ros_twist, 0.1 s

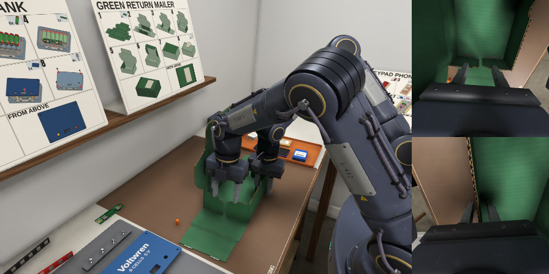R 413 -44 22, 0 1 -100, 100 6 0, 30. L 475 115 81, 0 0 -100, -100 -8 0, 55. Base. Camera 192 696 593, 46 -77 -45, -86 -52 0

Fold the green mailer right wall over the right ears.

right_twist: {linear: {x: 0.020, y: -0.050, z: 0.201}, angular: {x: -0.04, y: -0.02, z: -0.35}}
right_gripper: {position: 0.030}
left_twist: {linear: {x: -0.003, y: 0.000, z: 0.002}, angular: {x: 0.00, y: 0.00, z: 0.00}}
left_gripper: {position: 0.056}
cmd_vel: {linear: {x: 0.000, y: 0.000}, angular: {z: 0.00}}
